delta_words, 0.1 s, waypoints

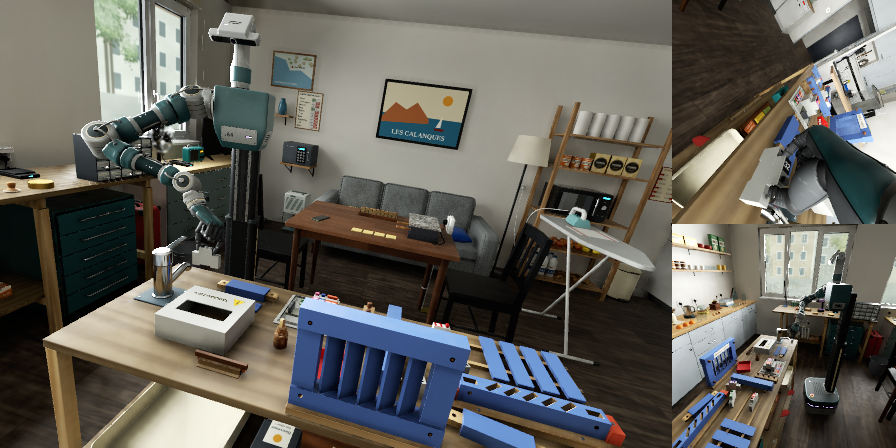R -362 446 995, -5 94 -34, 99 0 -14, 25, tips 15 19 124, 15 74 126, 6 45 63, -10 43 56, -22 41 51. Base. Camera 546, 4 29 96, 99 -14 0

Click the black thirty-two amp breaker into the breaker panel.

R up 63 away 1 tipaway 0 close 15t502517497i502483497m500500500r500500500l501499501 B500499500
